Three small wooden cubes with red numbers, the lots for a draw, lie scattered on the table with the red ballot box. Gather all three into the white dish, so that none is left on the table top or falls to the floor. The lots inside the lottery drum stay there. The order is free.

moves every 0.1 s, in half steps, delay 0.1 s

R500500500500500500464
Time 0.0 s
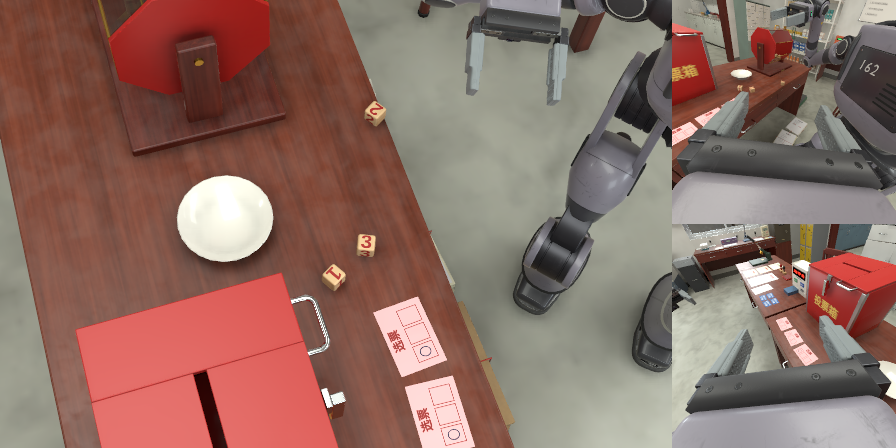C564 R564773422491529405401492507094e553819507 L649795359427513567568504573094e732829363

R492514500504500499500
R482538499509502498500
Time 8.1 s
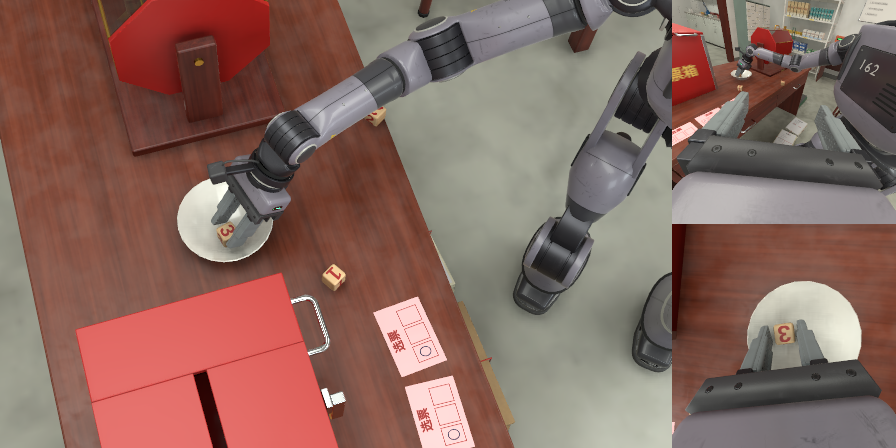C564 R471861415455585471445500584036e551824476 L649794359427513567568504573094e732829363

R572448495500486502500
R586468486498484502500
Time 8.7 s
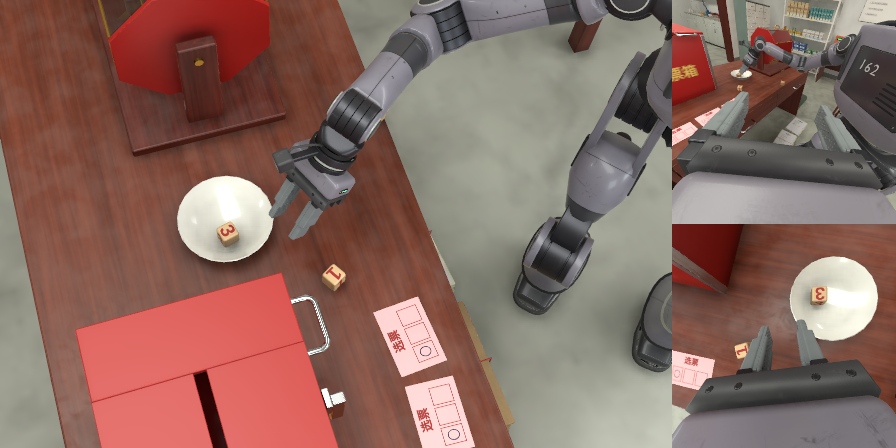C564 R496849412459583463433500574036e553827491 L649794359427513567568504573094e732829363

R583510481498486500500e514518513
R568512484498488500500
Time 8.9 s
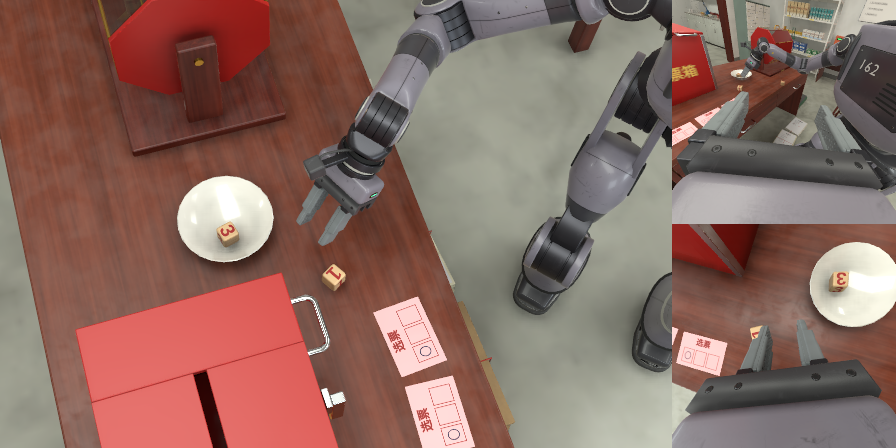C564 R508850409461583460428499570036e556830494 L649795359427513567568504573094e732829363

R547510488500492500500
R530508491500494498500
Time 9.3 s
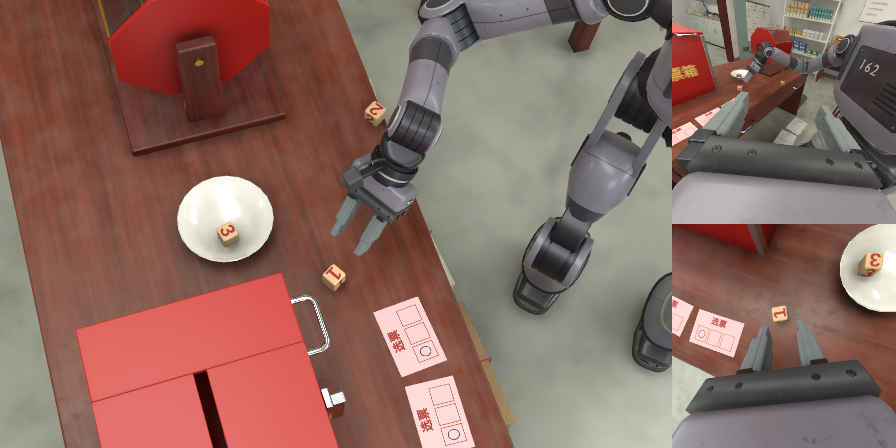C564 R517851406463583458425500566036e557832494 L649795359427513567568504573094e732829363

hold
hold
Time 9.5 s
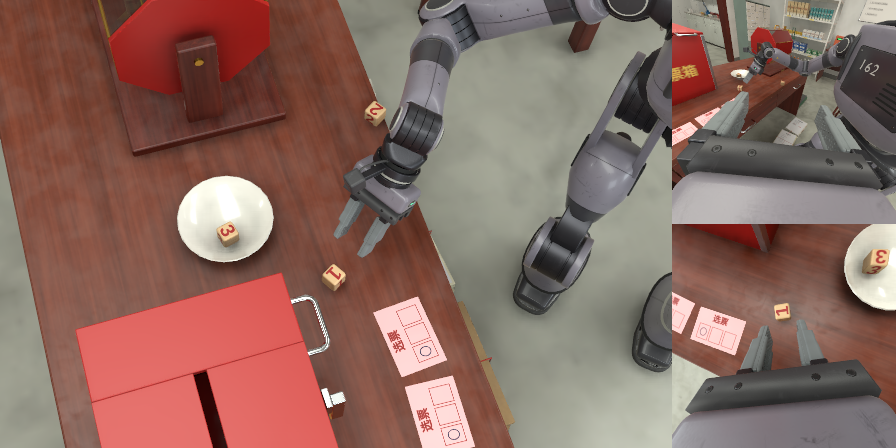C564 R518852406464583458424500565036e557832494 L649794359427513567568504573094e732829363

R490518486500502500522
R481538470500504500500
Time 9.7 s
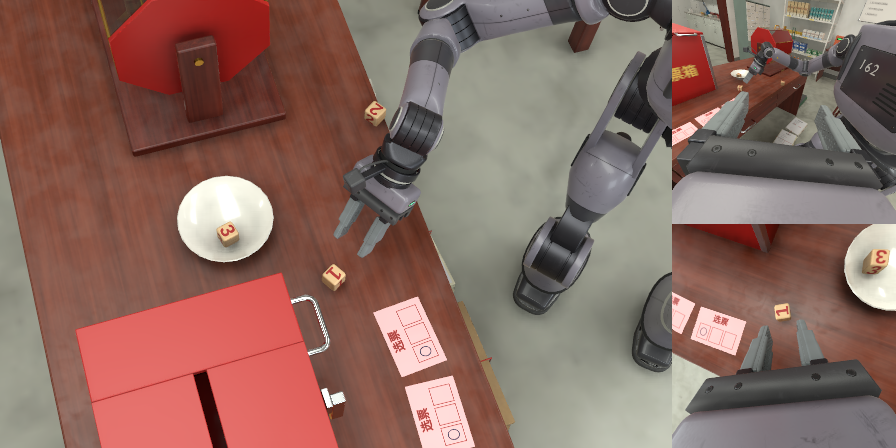C564 R517853405463583458425500566036e557833493 L649794359427513567568505573094e732829363

R476552463500506500500
R476556465
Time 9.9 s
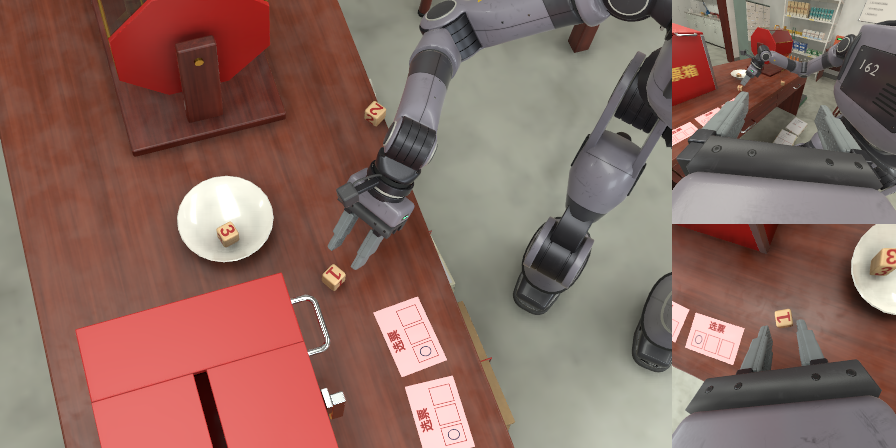C564 R514859401463583459426500568053e558834489 L649795359427513567568504573094e732829363

R480548474500502502500
R487532483
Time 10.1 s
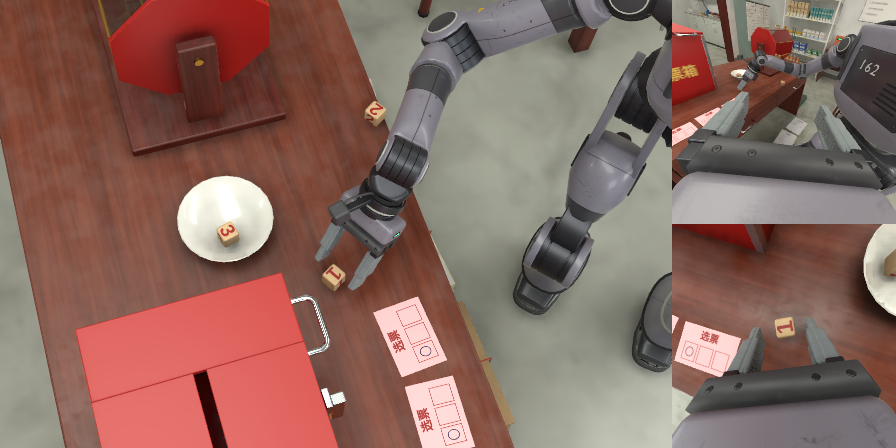C564 R512864398462583459427500568058e559835487 L649795359427513567568504573094e732829363

R493516493
hold
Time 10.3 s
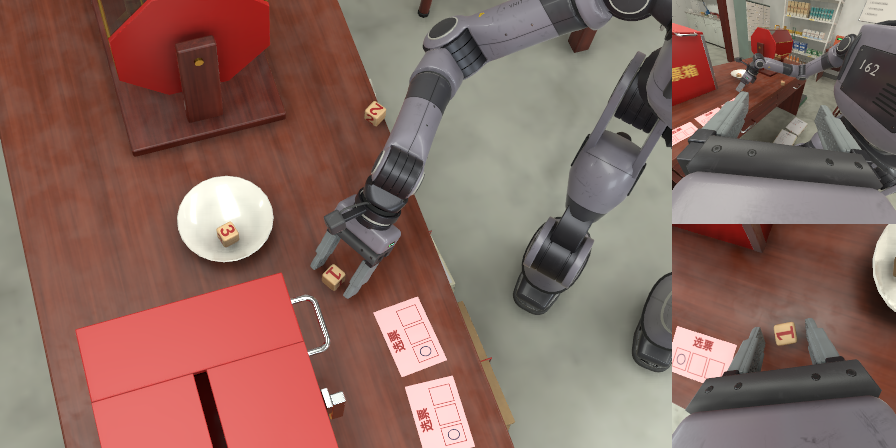C564 R511867397462583459427500568058e559836485 L649795359427513567568504573094e732829363

hold
hold
R500500500500500500460
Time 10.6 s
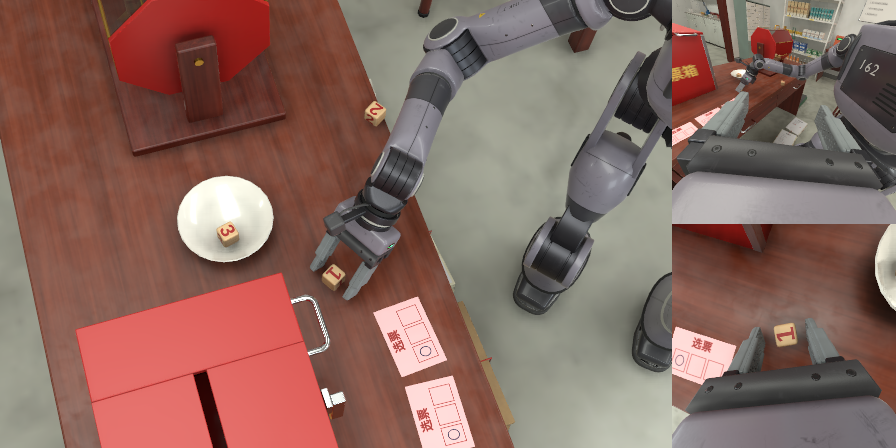C564 R511867397462583459427500568058e560836485 L649795359427513567568504573094e732829363

R500500500500500500460
R500500500500500500460
hold
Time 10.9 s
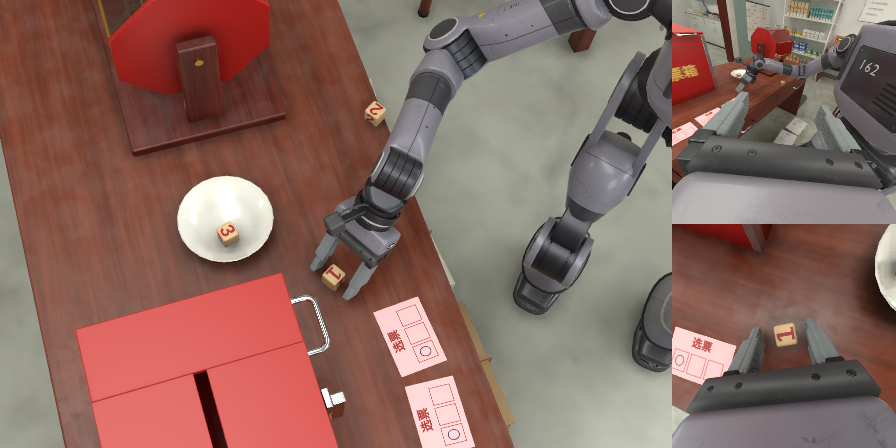C564 R511867397462583459427500568047e560836485 L649795359427513567568504573094e732829363

R500500500500500500469
hold
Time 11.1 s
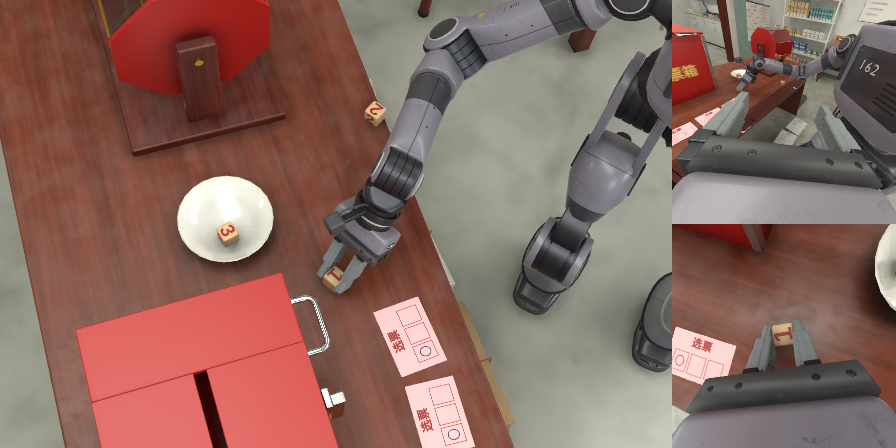C564 R511867397462583459427500568027e560836485 L649795359427513567568504573094e732829363

R502486502500502500500
R501460504
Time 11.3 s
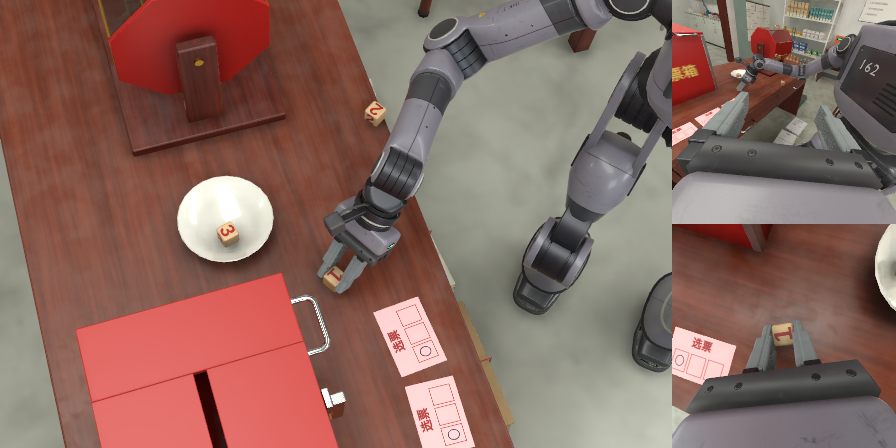C564 R511866397461583460427500569027e559836485 L649795359427513567568504573094e732829363

R487438514500504500500
R464432528500510500500
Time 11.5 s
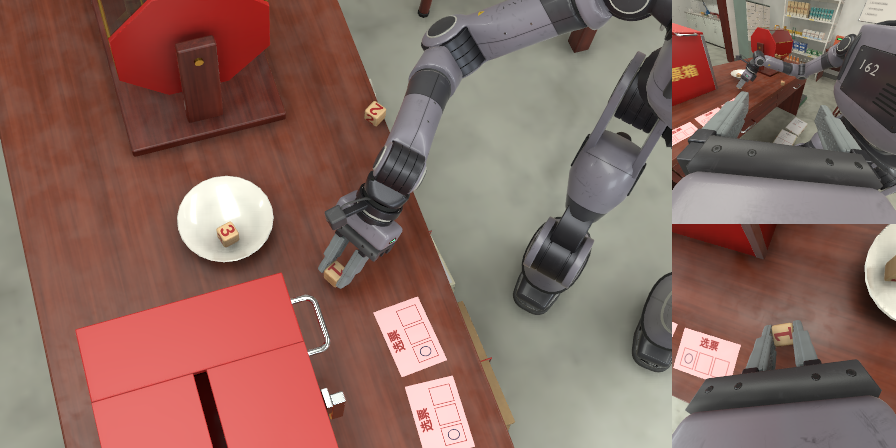C564 R510859399461583460428499570027e558834485 L649795359427513567568504573094e732829363

R440444540500512500500e480474506
R422470548500512500500e484478509
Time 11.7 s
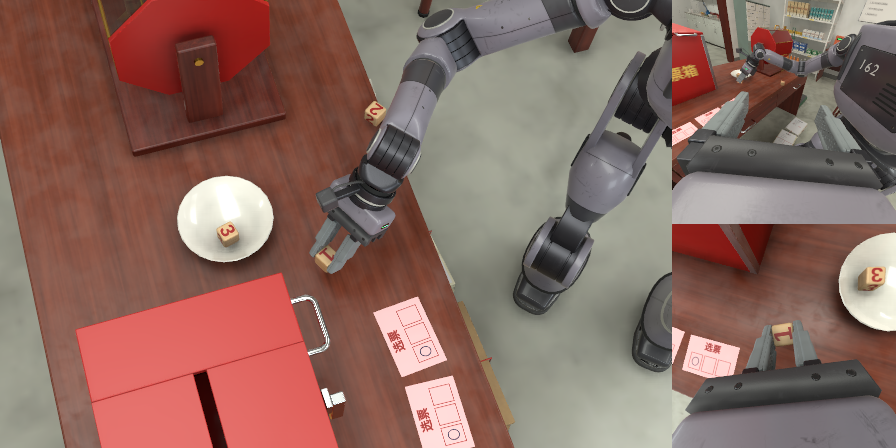C564 R506853401459583461431500572027e556832486 L649795359427513567568504573094e732829363

R409488552500512500500e486478510
R407496552500512500500
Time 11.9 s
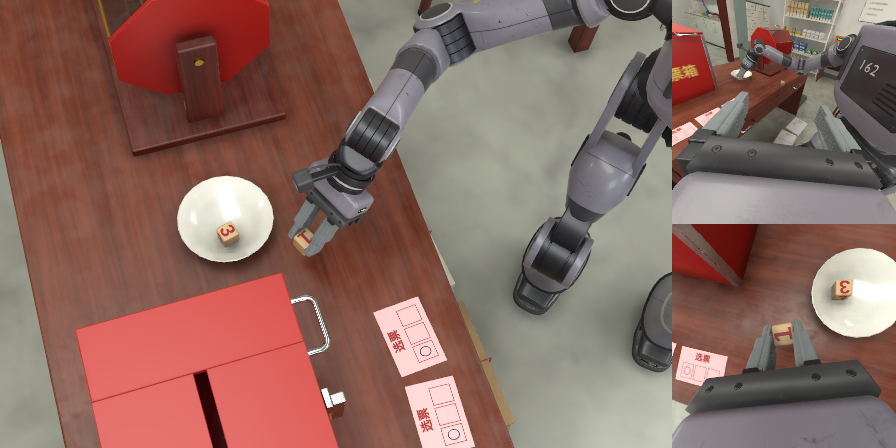C564 R497851407458583463434500575027e555830487 L649795359427513567568504573094e732830363

R407502552500512500500
R407508550500512502500
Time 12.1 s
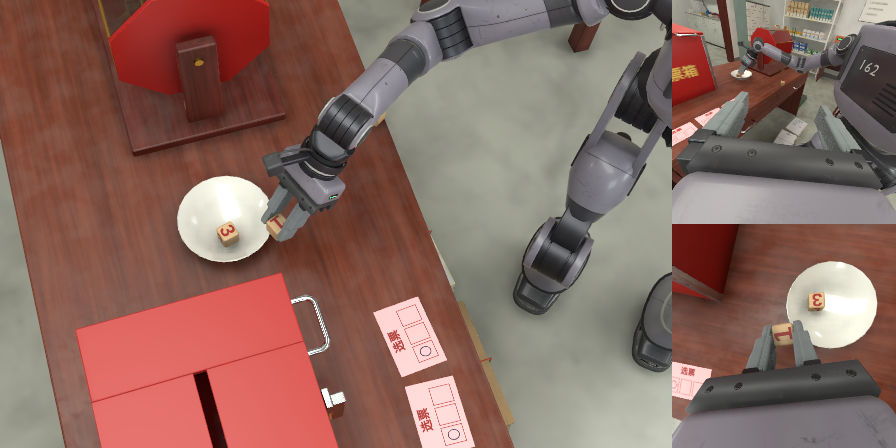C564 R487851413457583465437500578027e553827487 L649794359427513567568504573094e732829363

R414510547500512502500
R423514542500510502500
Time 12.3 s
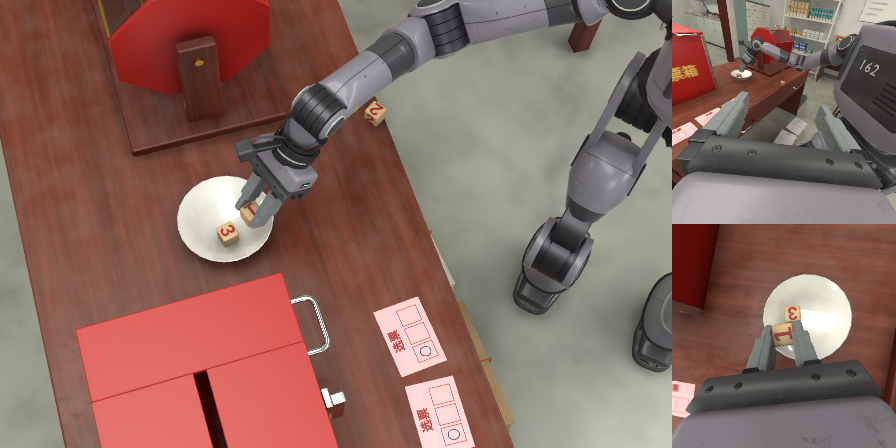C564 R477852418455583467441501581027e551825487 L649794359427513567568504573094e732829363

R439514533502508502500
R459510523502506500500
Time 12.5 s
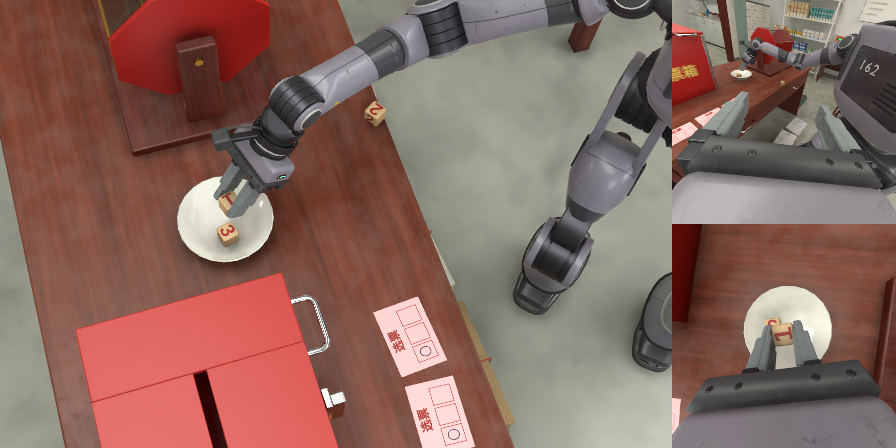C564 R468854424454583469444500583027e550821484 L649795359427513567568504573094e732829363

R477504512
hold
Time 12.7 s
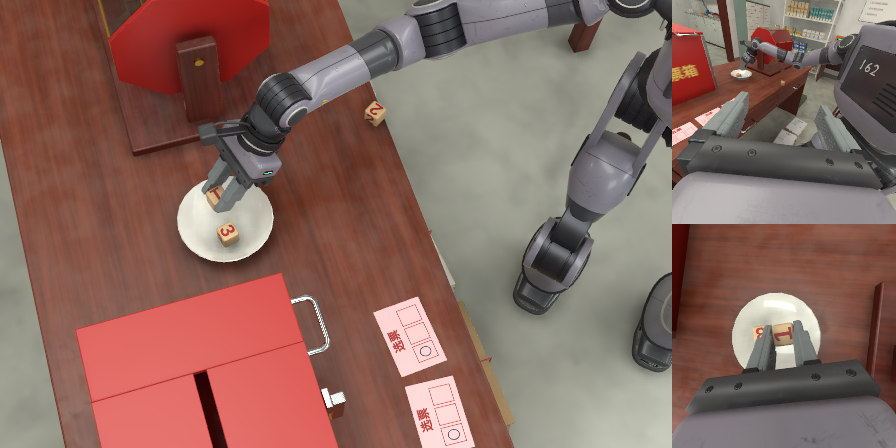C564 R465854425454583469445500584027e549820483 L649795359427513567568504573094e732829363

hold
hold
hold
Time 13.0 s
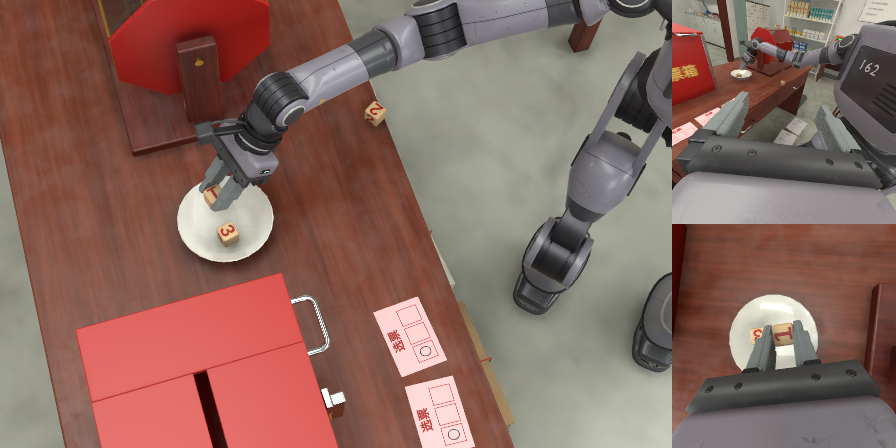C564 R465854425453583469445500584027e549820483 L649795359427513567568504573094e732829363

R498518498
R496534497
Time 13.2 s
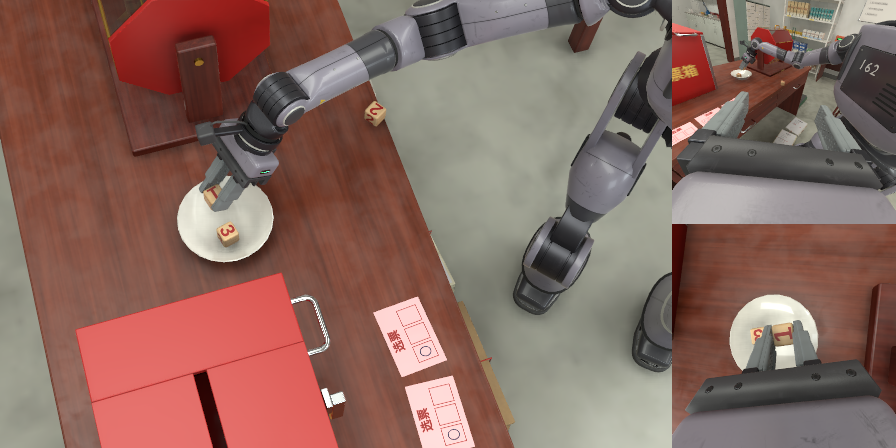C564 R465856425453583470445500584027e549821482 L649794359427513567568504573094e732829363

R494540497
R494538497
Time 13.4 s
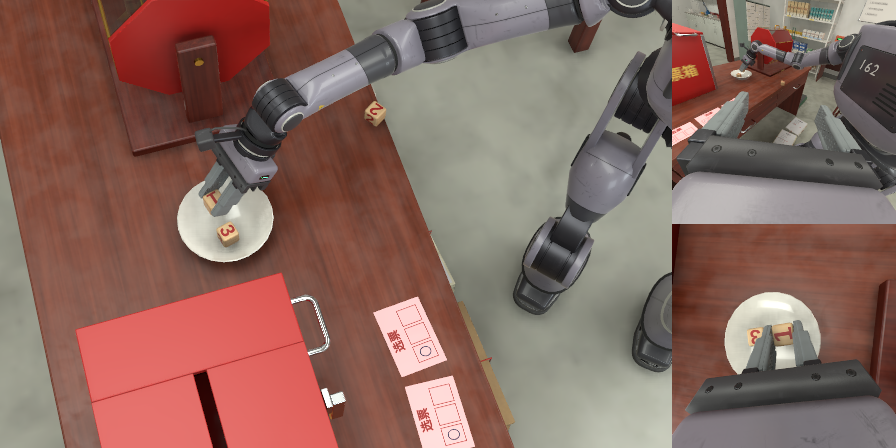C564 R464859425453583470445500584027e550821482 L649795359427513567568504573094e732829363

R496530497500502502500
R498520498
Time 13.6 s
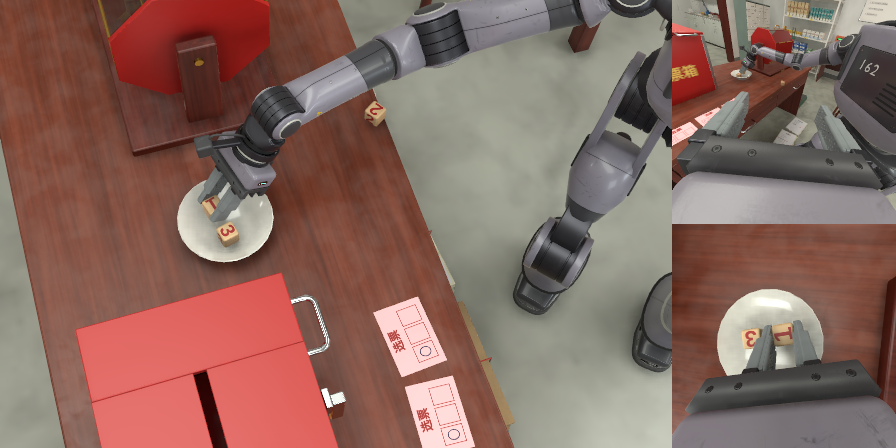C564 R464863425453583470445500584027e550822481 L649795359427513567568504573094e732829363

R498510498500500500500
hold
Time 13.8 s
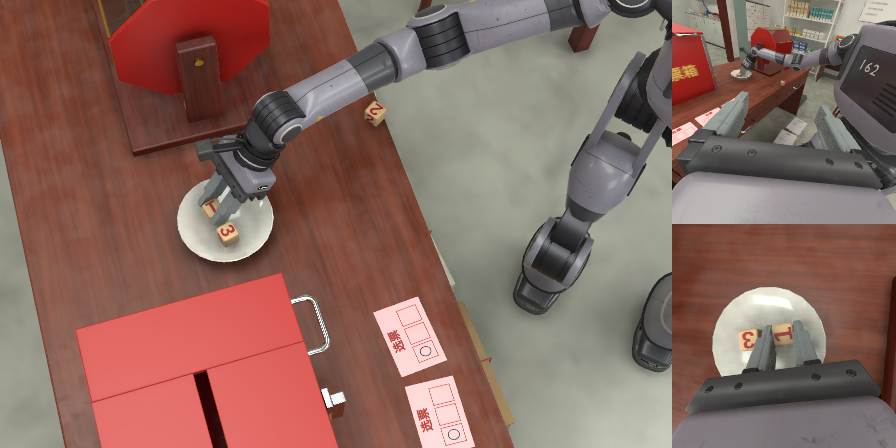C564 R463865425453583470446500584027e550823480 L649794359427513567568504573094e732829363

R500500500
hold
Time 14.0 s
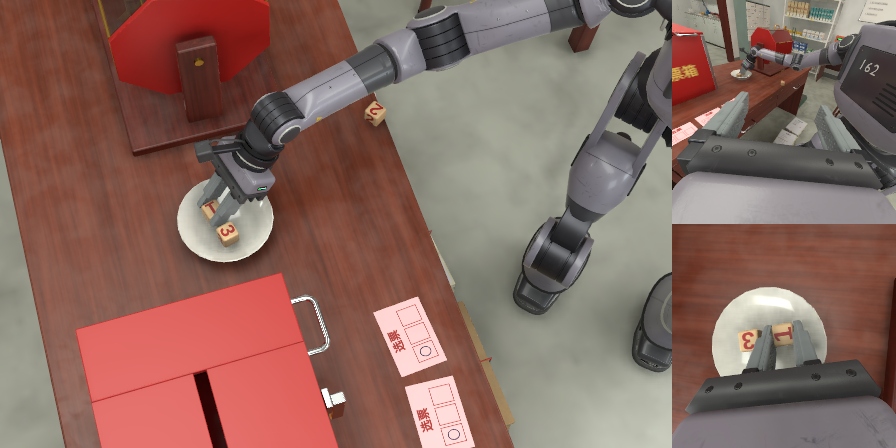C564 R463865424453583470446500584027e550823480 L649795359427513567568504573094e732829363

R500500502500500500510
R500500500500500500509
hold
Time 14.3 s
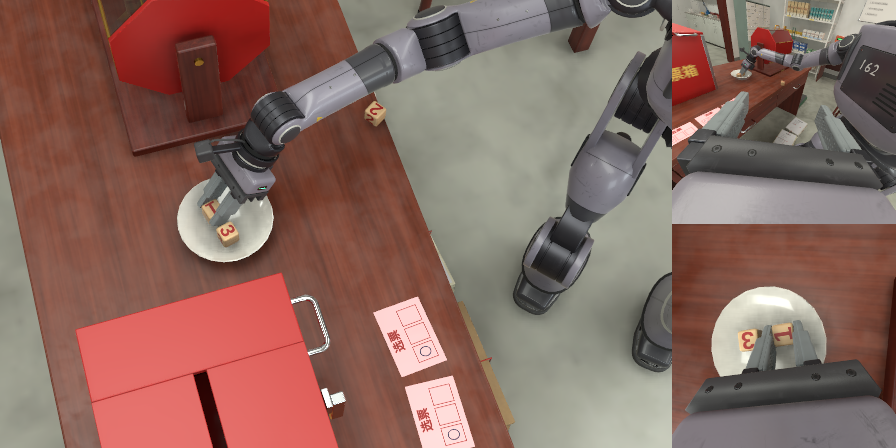C564 R463865425453583470446500584027e550823480 L649795359427513567568504573094e732829363

hold
R502496502
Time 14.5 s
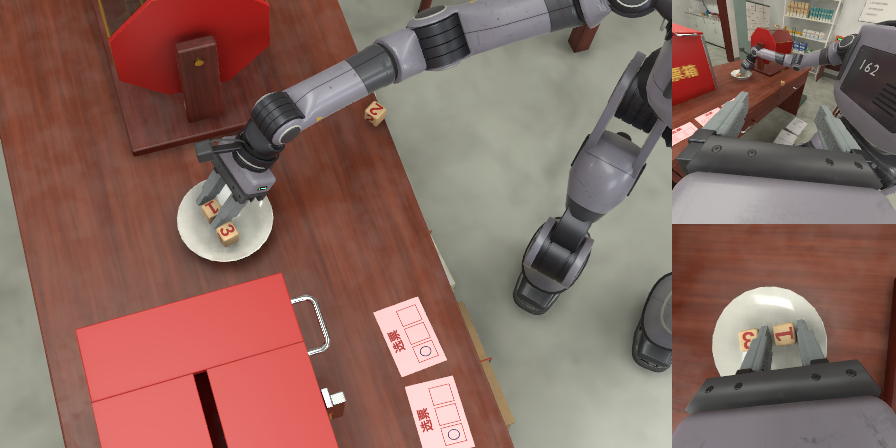C564 R463865424453583470446500584037e550823480 L649795359427513567568504573094e732829363

R507476505e502504511
R516452511
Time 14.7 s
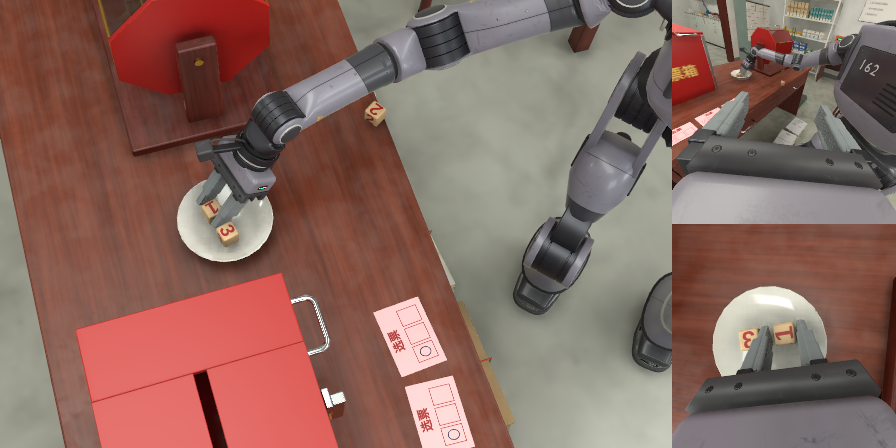C564 R464864425453583470446500584036e550823480 L649795359427513567568504573094e732829363

R534438525500496498500
R551438540500492498500
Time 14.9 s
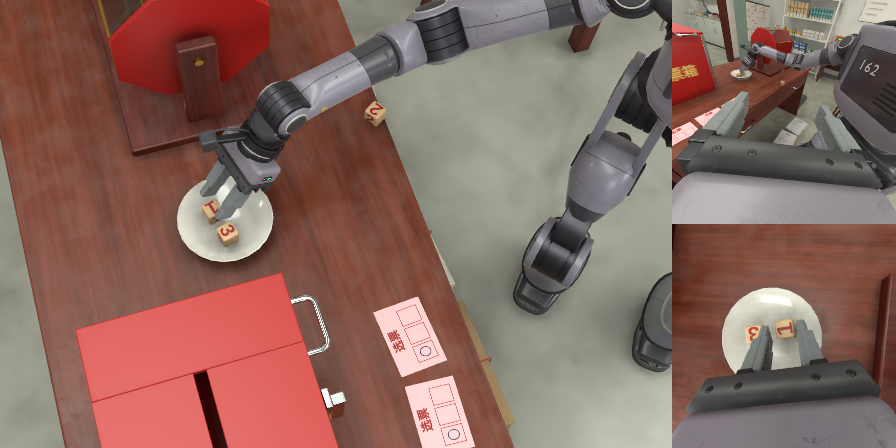C564 R466858426453583469445500584036e550823483 L649795359427513567568504573094e732829363

R566456551500490498500
R575476557503490496500e523500596
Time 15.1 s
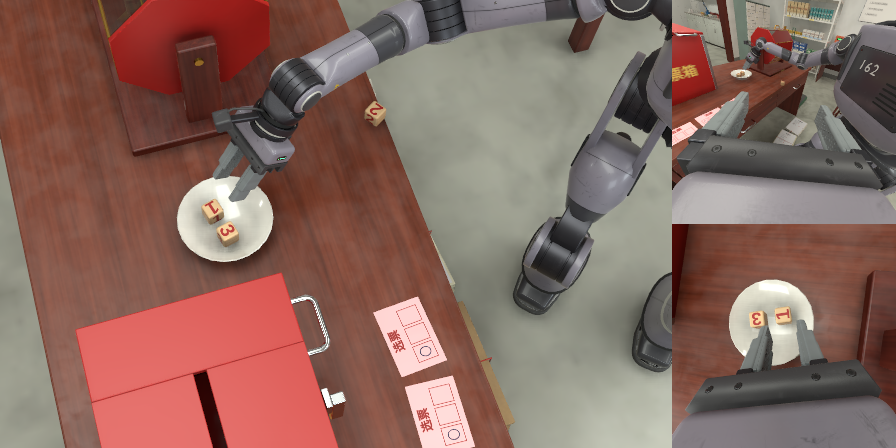C564 R472852431454583468443500582036e551822492 L649795359427513567568504573094e732829363

R580490560503490496500e536514588
R582496564503490496500e546526578
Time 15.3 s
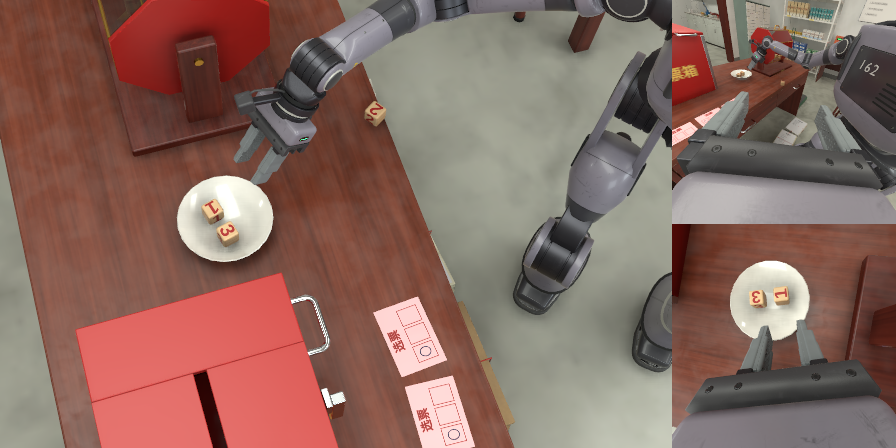C564 R483849439456584467439500579036e555823507 L649795359427513567568504573094e732829363

R581498566503490496500
R581498568502492498500
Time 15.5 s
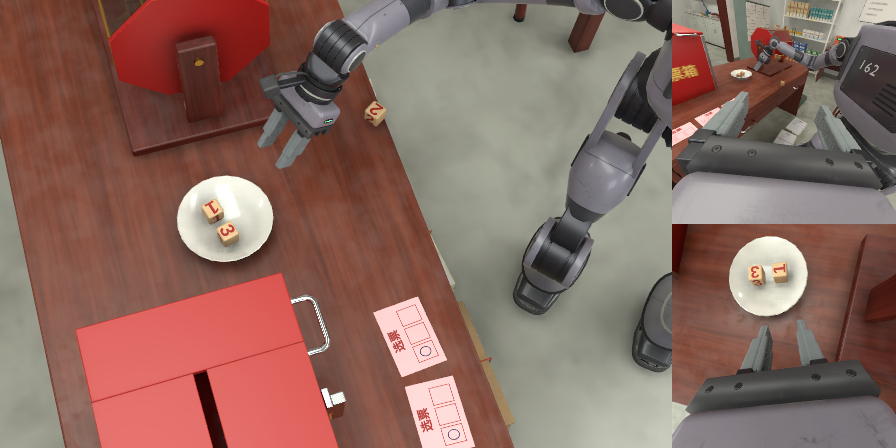C564 R490849444458584466437500577036e558825511 L649795359427513567568504573094e732830363

R583500568502492498500
R581500568503490496500
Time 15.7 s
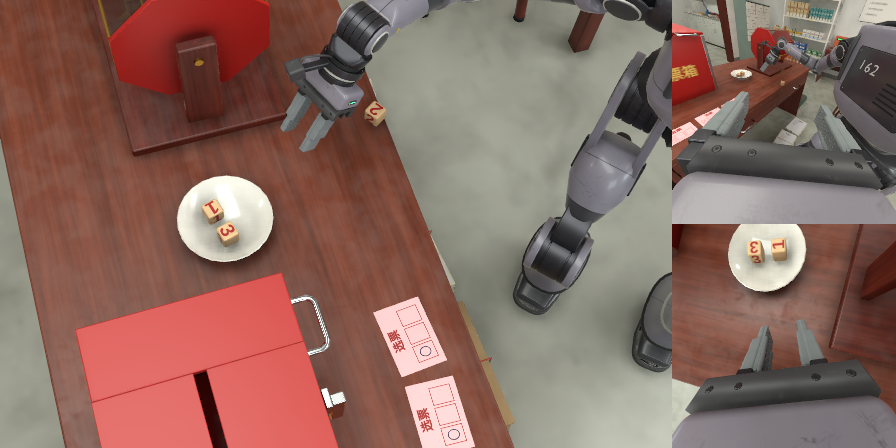C564 R499849451459584465434499575036e565829518 L649794359427513567568504573094e732830363

R581502568503490496500
R581504566503492496500
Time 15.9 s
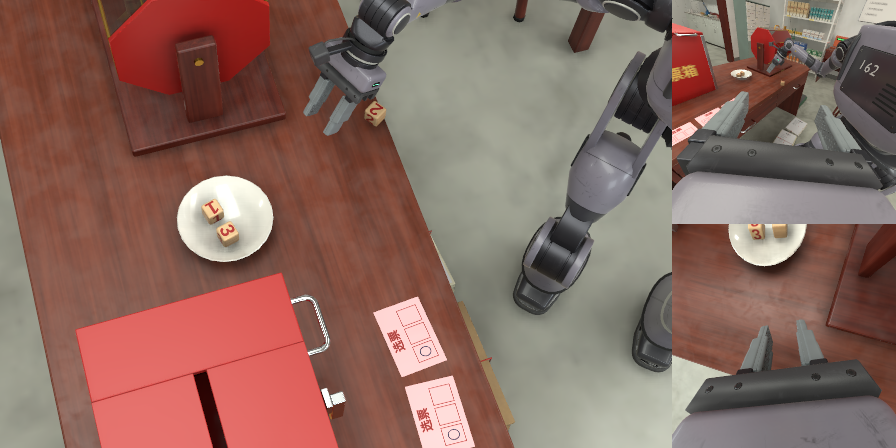C564 R508848458461585464431499573036e573833523 L649794359427513567568504573094e732830363

R581508566503490496500
R579512566503490496500
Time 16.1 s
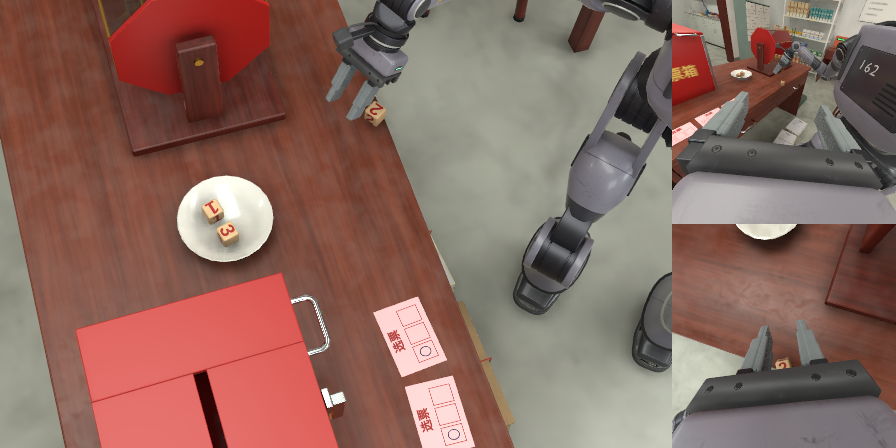C564 R517849466463585463429499570036e581836528 L649794359427513567568504573094e731830363

R572514560503492496500
R564514551502492498500
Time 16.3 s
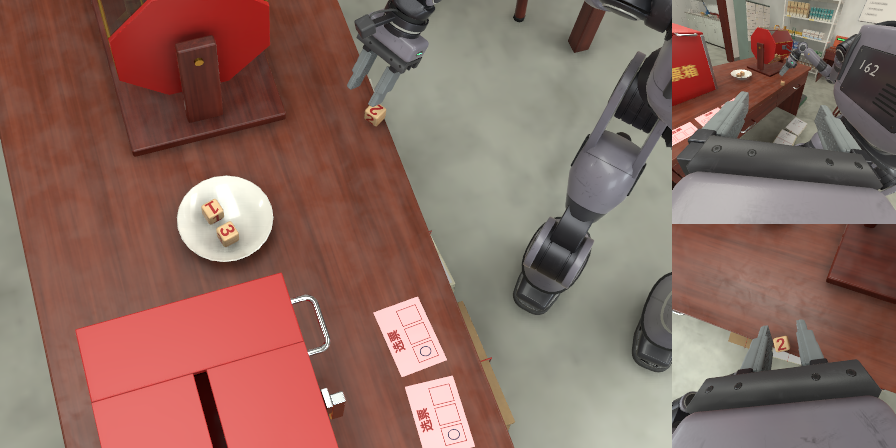C564 R525850472465586463427499568036e591838532 L649794359427513567568504573094e732830363

R546510537500494498500
R528508524
